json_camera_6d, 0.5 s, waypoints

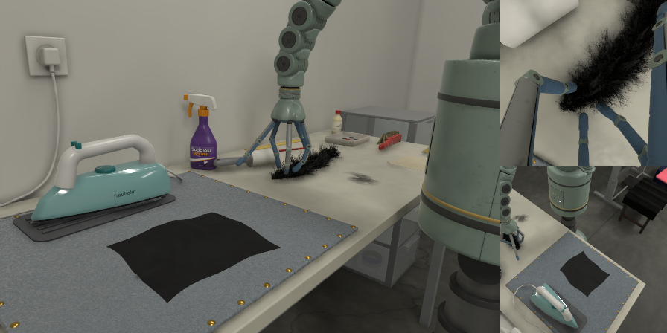R 101 2 1071, -3 96 28, 58 24 -78, 40, tips 0 -27 192, 134 -43 170, 15 21 192, -15 21 192, -134 -43 170. Camera 324, 3 -96 -28
{"arm": {"position": [0.101, 0.002, 1.071], "rotation": [0.813, -0.140, 0.566, 0.582, 0.245, -0.776], "gripper": 0.040, "thumb": [0.000, -0.027, 0.192], "index": [0.134, -0.043, 0.170], "middle": [0.015, 0.021, 0.192], "ring": [-0.015, 0.021, 0.192], "little": [-0.134, -0.043, 0.170]}}

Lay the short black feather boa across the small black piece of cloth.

{"arm": {"position": [0.099, 0.026, 1.079], "rotation": [0.814, -0.140, 0.563, 0.580, 0.245, -0.777], "gripper": 0.041, "thumb": [0.000, -0.027, 0.192], "index": [0.139, -0.046, 0.164], "middle": [0.016, 0.021, 0.192], "ring": [-0.015, 0.021, 0.192], "little": [-0.139, -0.046, 0.165]}}
